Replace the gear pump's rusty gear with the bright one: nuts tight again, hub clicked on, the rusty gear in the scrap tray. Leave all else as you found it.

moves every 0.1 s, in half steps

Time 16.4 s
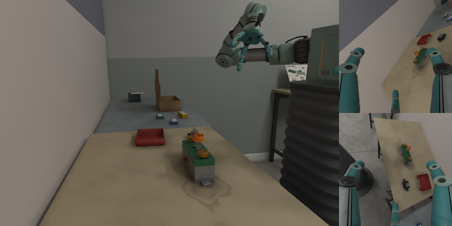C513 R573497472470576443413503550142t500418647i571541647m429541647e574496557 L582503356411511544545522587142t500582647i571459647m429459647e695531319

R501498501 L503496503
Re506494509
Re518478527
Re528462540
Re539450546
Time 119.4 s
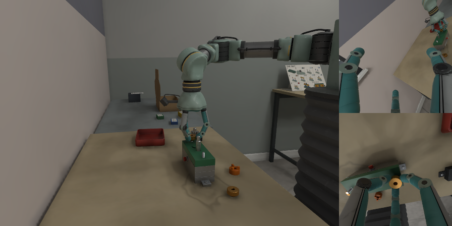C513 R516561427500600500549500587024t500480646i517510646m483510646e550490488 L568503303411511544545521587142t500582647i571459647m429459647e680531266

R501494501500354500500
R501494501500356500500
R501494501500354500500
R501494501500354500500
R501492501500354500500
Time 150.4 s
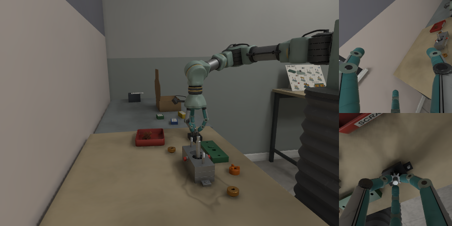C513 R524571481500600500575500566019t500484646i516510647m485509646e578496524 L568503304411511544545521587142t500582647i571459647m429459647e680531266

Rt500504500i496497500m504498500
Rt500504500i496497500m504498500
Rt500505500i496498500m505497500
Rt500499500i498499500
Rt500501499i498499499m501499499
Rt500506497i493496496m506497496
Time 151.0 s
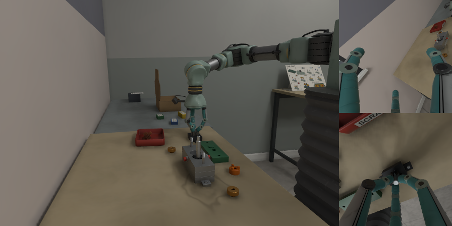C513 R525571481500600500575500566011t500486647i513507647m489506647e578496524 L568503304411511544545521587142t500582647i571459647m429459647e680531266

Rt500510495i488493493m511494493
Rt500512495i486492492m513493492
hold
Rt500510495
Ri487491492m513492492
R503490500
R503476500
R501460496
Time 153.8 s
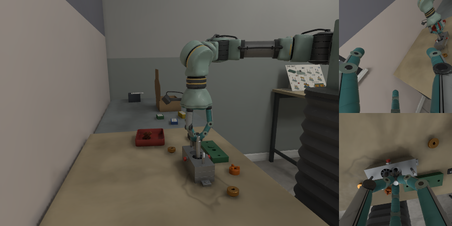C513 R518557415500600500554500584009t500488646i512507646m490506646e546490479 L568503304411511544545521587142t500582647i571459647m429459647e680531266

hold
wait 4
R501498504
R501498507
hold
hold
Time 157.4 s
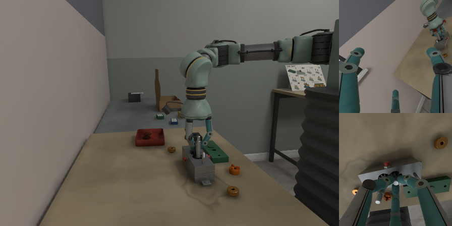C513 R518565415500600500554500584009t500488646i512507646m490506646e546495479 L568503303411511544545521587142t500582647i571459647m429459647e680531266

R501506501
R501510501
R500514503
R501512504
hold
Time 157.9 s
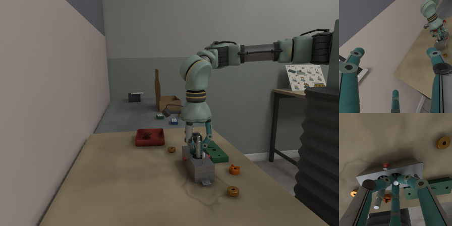C513 R518567415500600500554500584009t500488646i512507646m490506646e546496478 L568503303411511544545521587142t500582647i571459647m429459647e680531266

R503502503
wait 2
Rt500505498i493495497m506496497
Rt500499500i499500500m501500500
Rt500498500i501501500m499501500
Rt500498500i502501500m498501500
Rt500497500i503502500m497502500
R501498501t500494500i505503500m494503500
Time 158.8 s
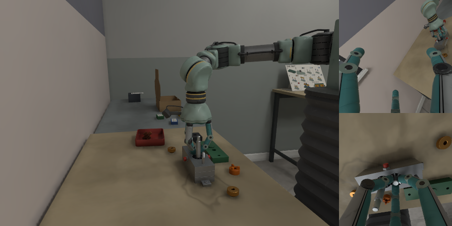C513 R518568415500600500554500584014t500485647i514508647m487507646e546496478 L568503303411511544545521587142t500582647i571459647m429459647e680531266

Rt500494500i506503500
Rt500495500i505503500
Rt500496500
Rt500499500i501500500
Ri499500500
hold
R503488503
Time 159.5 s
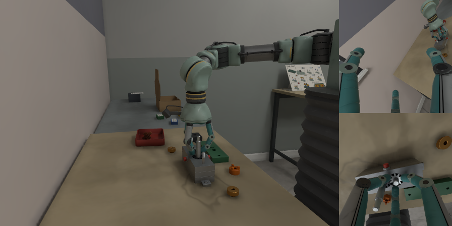C513 R518568415500600500554500584026t500479646i519511646m482510646e546496478 L568503303411511544545521587142t500582647i571459647m429459647e680531266

R503474503
R501450501i499499500
R501428501
R501418501
R503424503
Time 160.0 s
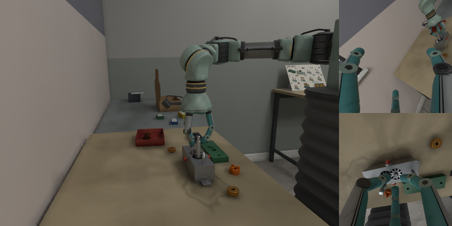C513 R518558415500600500554500584025t500479646i518510646m482510646e546491479 L568503303411511544545521587142t500582647i571459647m429459647e680531266

R503444503
hold
hold
hold
hold
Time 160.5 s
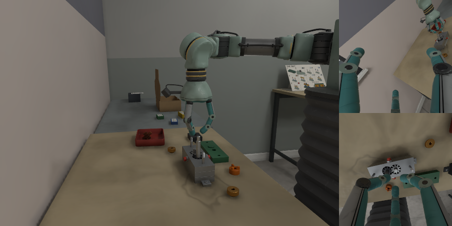C513 R518552415500600500554500584025t500479646i517510646m482510646e547486479 L568503303411511544545521587142t500582647i571459647m429459647e680531266

R507496510500506500500t500496500i504502500m496503500
R515496521500516500500t500487500i512507500m488507500
R534500543500534500500t500480500i518511500m482511500
R549508564500554500500t500475500i522513500m478513500
R567514588500572500500t500474500i524514500m476514500
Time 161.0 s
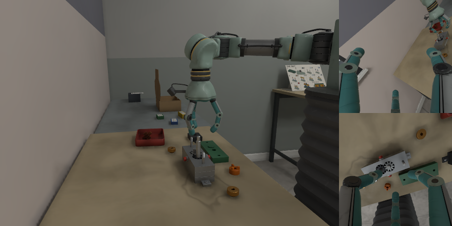C513 R523552421500600500570500572073t500454647i538522647m462522647e549487485 L568503303411511544545521587142t500582647i571459647m429459647e680531266

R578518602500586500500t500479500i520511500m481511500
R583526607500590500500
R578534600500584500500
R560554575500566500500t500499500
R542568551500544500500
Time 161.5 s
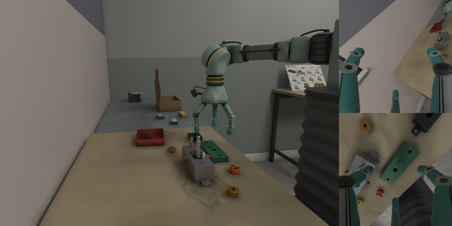C513 R537559440500600500597500525107t500438647i554531647m447531647e560494505 L568502304411511544545521587142t500582647i571459647m429459647e680531266

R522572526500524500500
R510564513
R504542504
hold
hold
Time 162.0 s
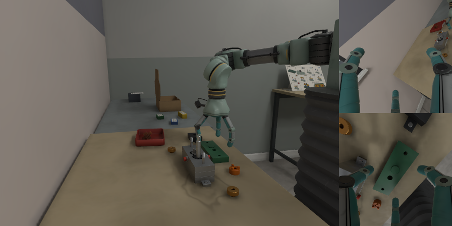C513 R539570442500600500598500517107t500438647i554531647m447531647e563501508 L568503303411511544545521587142t500582647i571459647m429459647e680531266

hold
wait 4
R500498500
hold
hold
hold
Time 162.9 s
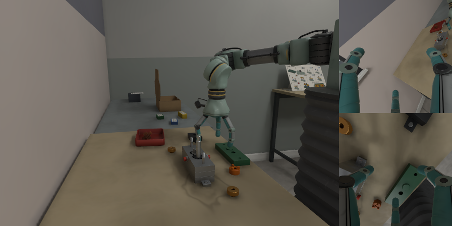C513 R539570442500600500598500518107t500438647i554531647m447531647e562501508 L568503303411511544545521587142t500582647i571459647m429459647e680531266

R510494499
R520490494
R543488486
R561490479
R572494474
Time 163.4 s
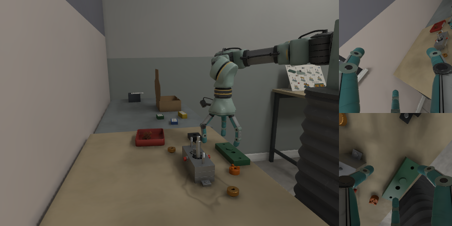C513 R545569440500600500598500518107t500438647i554531647m447531647e562501508 L568503304411511544545521587142t500582647i571459647m429459647e680531266

R572496474
R557502481
R540508486
hold
R510504499
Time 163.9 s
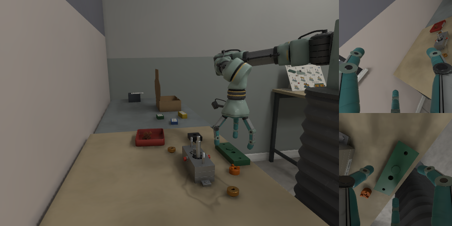C513 R554570436500600500598500517107t500438647i554531647m447531647e561503506 L568503303411511544545521587142t500582647i571459647m429459647e680531266

hold
R503498503500498500500
hold
R501498501
hold
R501506501
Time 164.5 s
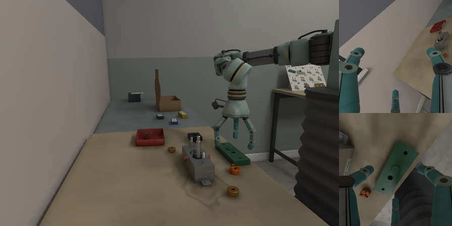C513 R554570436500600500598500518107t500438647i554531647m447531647e561503506 L568503303411511544545521587142t500582647i571459647m429459647e680531266

R503516503
R503530503
R503540503
R501544504500498500500
R503540503
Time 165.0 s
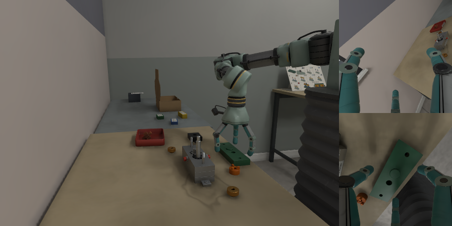C513 R555577436500600500598500519107t500438647i554531647m447531647e562507506 L568503303411511544545521587142t500582647i571459647m429459647e680531266

R503530503
R503518503500500500500
hold
R501500501
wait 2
Rt500506500i496498500m504498500
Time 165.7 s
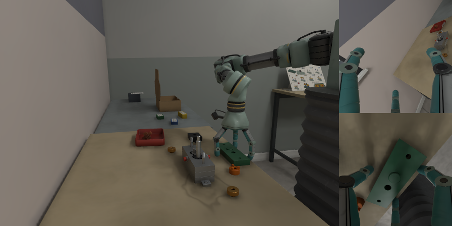C513 R555580437500600500598500519107t500438647i554531647m447531647e562509505 L568503303411511544545521587142t500582647i571459647m429459647e680531266

hold
Ri496498500m504498500
Ri496498500m504498500
Ri496498500m504497500
Rt500501500i496497500m504497500
Rt500503500i496497500m504497500
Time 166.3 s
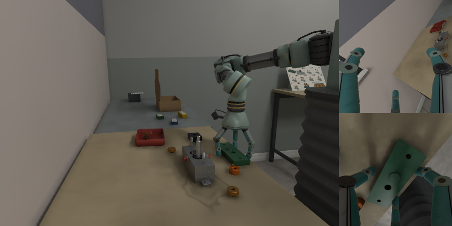C513 R555580437500600500598500519093t500444647i547527647m454527647e562509505 L568503303411511544545521587142t500582647i571459647m429459647e680531266

Rt500503500i496497500m504498500
Rt500503500i496498500m504498500
Rt500503500i496498500m499500500
Rt500504500i496497500m499500500
Rt500505500i496497500
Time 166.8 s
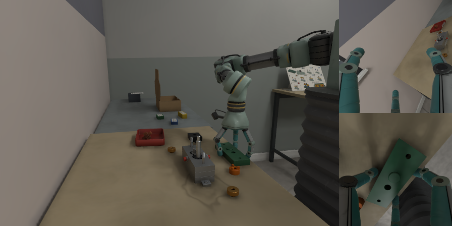C513 R555580437500600500598500519085t500449647i543525647m456526647e562509505 L568503303411511544545521587142t500582647i571459647m429459647e680531266

Rt500505500i496497500
Rt500505500i500499500
Rt500501500
Rt500505499i493495499m507496499
Rt500510498i486491497m514492498
Rt500514498i481488496m518489497
